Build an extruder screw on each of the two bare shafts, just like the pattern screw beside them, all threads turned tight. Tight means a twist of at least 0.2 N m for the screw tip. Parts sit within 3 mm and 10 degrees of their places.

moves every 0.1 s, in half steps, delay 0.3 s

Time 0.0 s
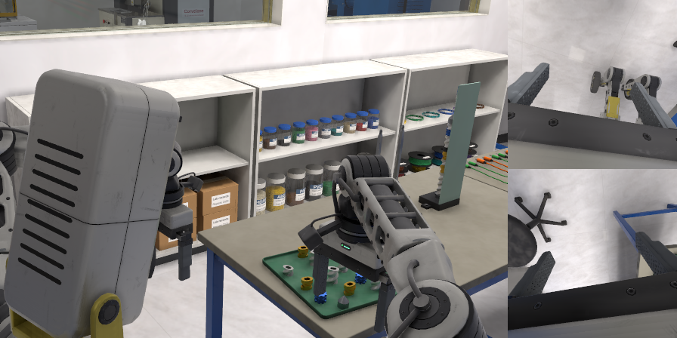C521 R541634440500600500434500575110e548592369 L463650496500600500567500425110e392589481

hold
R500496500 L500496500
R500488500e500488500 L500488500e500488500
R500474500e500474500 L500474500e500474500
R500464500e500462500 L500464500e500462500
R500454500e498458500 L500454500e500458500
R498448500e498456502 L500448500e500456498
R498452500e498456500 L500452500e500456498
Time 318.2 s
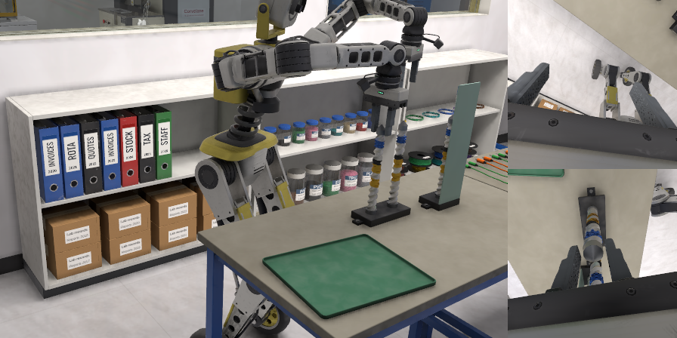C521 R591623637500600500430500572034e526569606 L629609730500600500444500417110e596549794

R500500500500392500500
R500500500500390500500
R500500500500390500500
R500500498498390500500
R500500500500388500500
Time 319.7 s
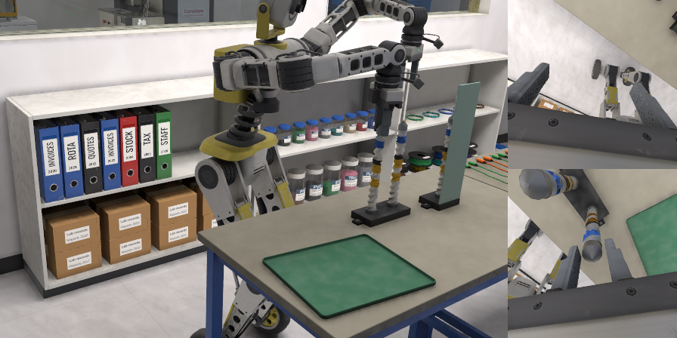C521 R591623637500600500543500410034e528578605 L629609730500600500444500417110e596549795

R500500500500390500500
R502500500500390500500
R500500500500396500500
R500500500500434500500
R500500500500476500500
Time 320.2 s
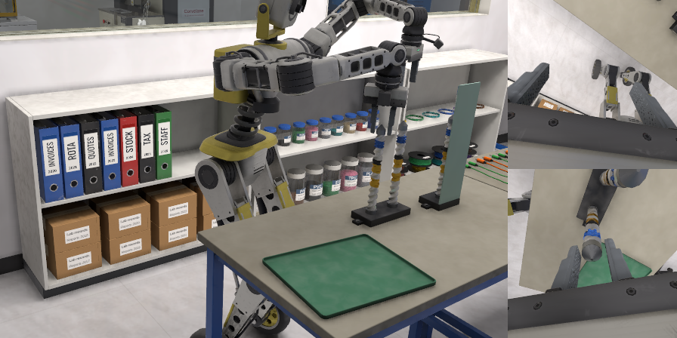C521 R591623637500600500598500479034e528579605 L629609730500600500444500417110e596549795

R500500500
R500500500500500500466
hold
hold
hold
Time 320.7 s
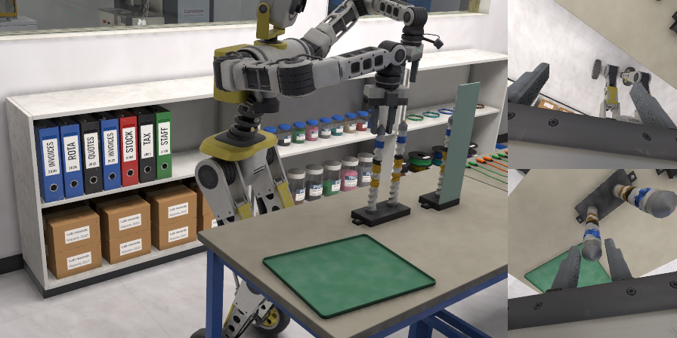C521 R591623637500600500598500519024e528580605 L629609730500600500444500417110e596549795

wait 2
R500500500500544500500
R500500500500586500500
R500500500500602500500
R502500500500604500500e496488500
R502500500500604500500
R502500500500604500500
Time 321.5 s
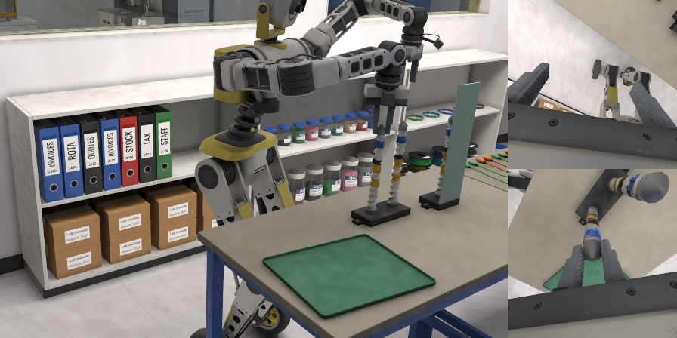C521 R591623637500600500599500488023e528580605 L629609730500600500444500417110e596549795

R502500500500604500500
R502500500500604500500
R502500500500604500500
R502500500500604500500
R502500500500604500500
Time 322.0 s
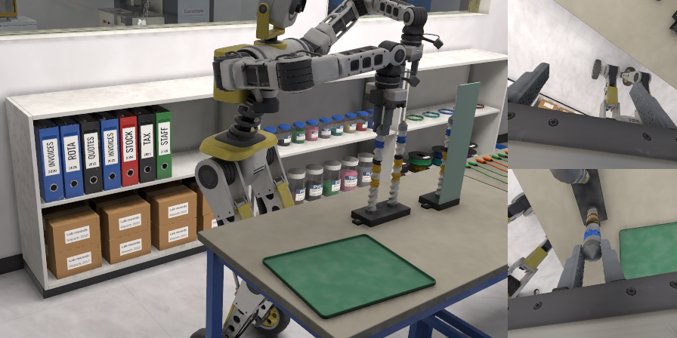C521 R591623637500600500538500408023e527577605 L629609730500600500444500417110e596549795

R502500500500604500500e498486502
R502500500500604500500
R500500500500606500500
R500500500500606500500
R500500500500600500500
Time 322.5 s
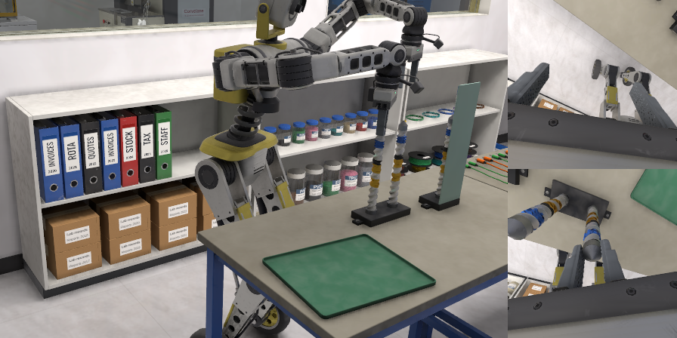C521 R591623637500600500455500411023e527575605 L629609730500600500444500417110e596549795

R500500500500564500500
hold
hold
hold
R500500500500500500512
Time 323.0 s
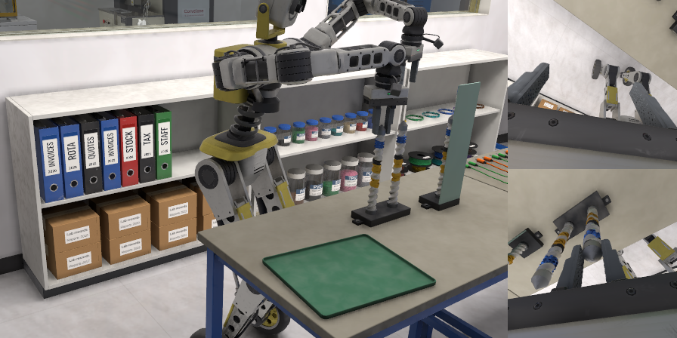C521 R591623637500600500403500475024e526573605 L629609730500600500444500417110e596549795

hold
hold
hold
R500492500
R500476500
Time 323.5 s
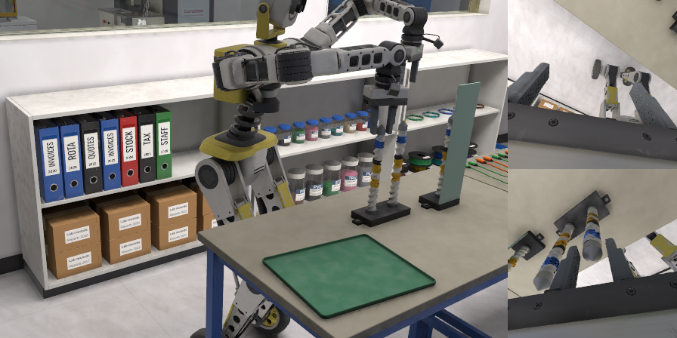C521 R591623637500600500403500475036e526573605 L629609730500600500444500417110e596549795

R492460496500498500500
R476450486500492500500
R456454475500482500500
R435466467500472502500
R427478463500466502500
R429486463500466500500e429500469
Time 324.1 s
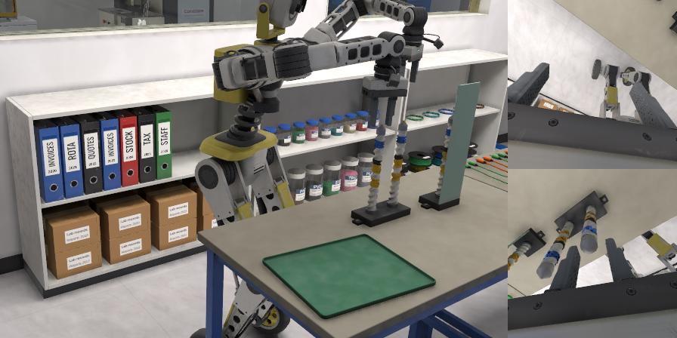C521 R588614635501600500404501471036e522569603 L629609730500600500444500417110e596549795

R433492463500466500500
R435492465500464500500
R433494465500464502500
R429496463500466502500
R431496463500468500500
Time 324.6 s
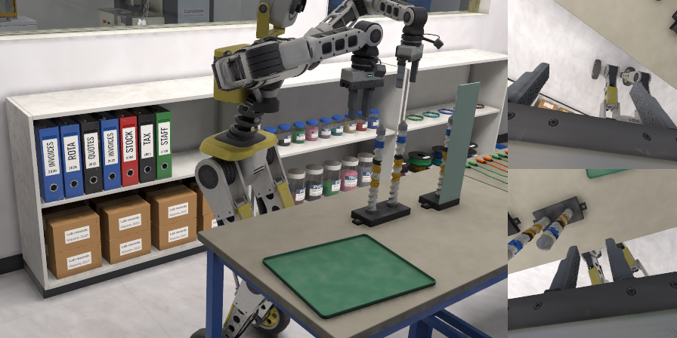C521 R571610626500600500416501446036e507569597 L629609730500600500444500417110e596549795

R435496465500472500500
R447498471500480502500
R462500481500488502500
R478500488500492502500
R490500494
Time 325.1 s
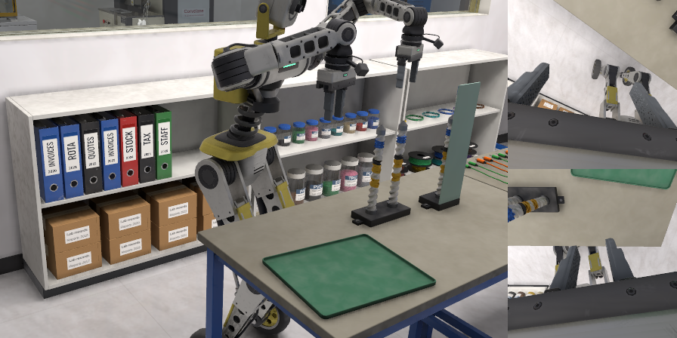C521 R551608616500600500438500422036e485575592 L629609730500600500444500417110e596549795

R498500498500500500500
hold
hold
hold
hold
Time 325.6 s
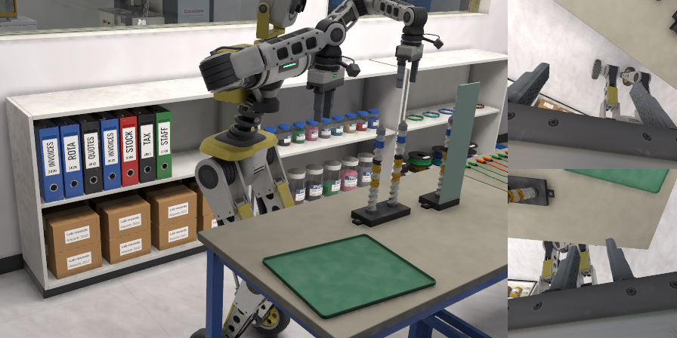C521 R547608614500600500442500419036e482576592 L629609730500600500444500417110e596549795

hold
hold
hold
hold
hold
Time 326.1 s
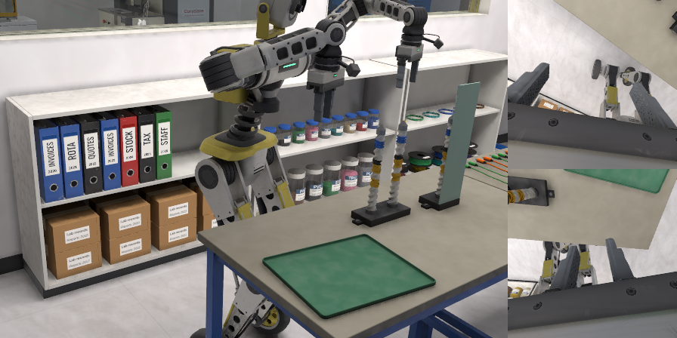C521 R547608614500600500441500419036e482576592 L629609730500600500444500417110e596549795

hold
hold
hold
hold
hold
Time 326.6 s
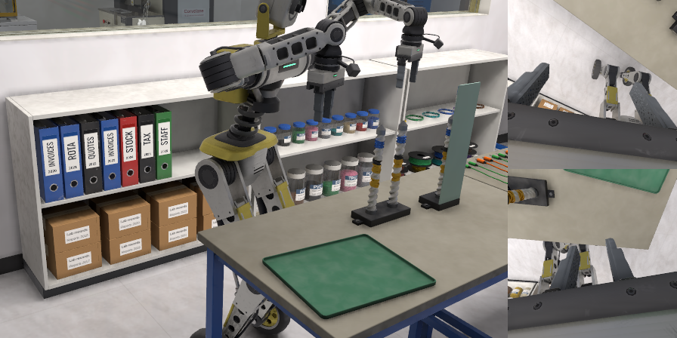C521 R547608614500600500441500419036e482576592 L629609730500600500444500417110e596549794

done
